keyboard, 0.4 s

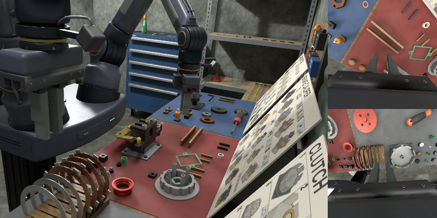R -160 188 395, 0 100 0, -41 0 -91, 16. L 91 308 859, 0 100 0, 16 0 -99, 23. Base. Camera 411, 3 34 94, 100 -8 0

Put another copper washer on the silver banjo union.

L> d64 f11 w45 e44
